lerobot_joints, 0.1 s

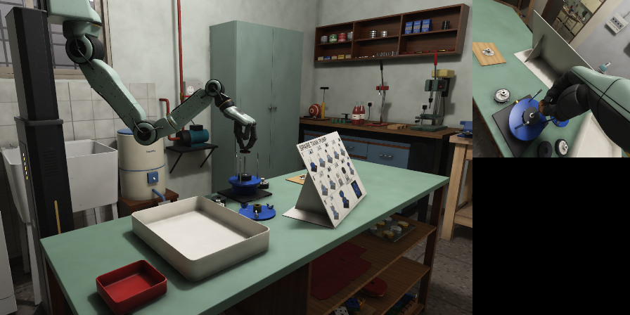R joints 44 30 99 -13 -93 16, 526 -472 217, 1 -1 -100, 42 -91 1, 4, tips 20 45 149, 30 67 150, 8 70 150, -13 51 67. Torso joints 682. Base. Camera -359 -1410 457, 65 73 -22, 75 -67 0
{"j1.pos": 44.3, "j2.pos": 29.8, "j3.pos": 98.8, "j4.pos": -12.6, "j5.pos": -93.0, "j6.pos": 16.4, "grip.pos": 3, "thumb_x.pos": 19.9, "thumb_y.pos": 45.3, "thumb_z.pos": 148.6, "index_x.pos": 30.4, "index_y.pos": 67.0, "index_z.pos": 149.7, "middle_x.pos": 8.2, "middle_y.pos": 69.5, "middle_z.pos": 150.2, "ring_x.pos": -13.4, "ring_y.pos": 51.3, "ring_z.pos": 67.1, "t1.pos": 681.8, "forward.pos": 0.0, "left.pos": 0.0, "turn_left.pos": 0.0}

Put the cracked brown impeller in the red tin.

{"j1.pos": 46.3, "j2.pos": 30.4, "j3.pos": 100.9, "j4.pos": -12.0, "j5.pos": -95.7, "j6.pos": 15.0, "grip.pos": 0, "thumb_x.pos": 20.9, "thumb_y.pos": 62.7, "thumb_z.pos": 142.6, "index_x.pos": 28.4, "index_y.pos": 57.9, "index_z.pos": 146.7, "middle_x.pos": 7.7, "middle_y.pos": 59.5, "middle_z.pos": 145.9, "ring_x.pos": -13.3, "ring_y.pos": 51.0, "ring_z.pos": 67.4, "t1.pos": 681.7, "forward.pos": -0.1, "left.pos": 0.0, "turn_left.pos": 0.0}
